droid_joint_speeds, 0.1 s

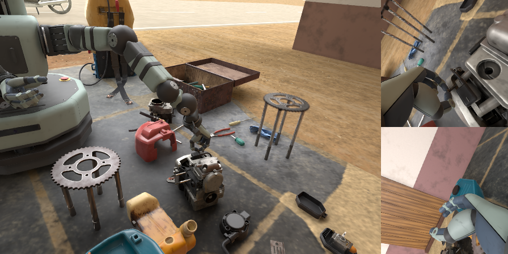R joints 60 7 90 121 -79 62 -64, 473 110 423, 48 83 29, 86 -37 -37, 34, tips 13 16 105, 19 63 105, 6 62 105, -9 34 55. L joints 106 29 0 53 36 -34 37, 531 543 137, -1 -23 -97, 4 -97 23, 0, tips 15 -30 90, 16 -46 92, 5 -37 53, -9 -36 48. Torso joints 17. Camera 1103 145 646, -73 46 -51, 50 86 6

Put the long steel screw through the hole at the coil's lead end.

[0.00, 0.00, 0.00, 0.00, 0.00, 0.00, 0.00, 0.58, 0.000, 0.000, 0.000, 0.000, 0.000, 0.000, 0.000, 0.000, 0.000, 0.000, 0.000, 0.000, -0.02, -0.02, 0.00, -0.04, 0.00, -0.04, 0.01, 1.00, 0.000, 0.000, 0.000, 0.000, 0.000, 0.000, 0.000, 0.000, 0.000, 0.000, 0.000, 0.000, 0.000]
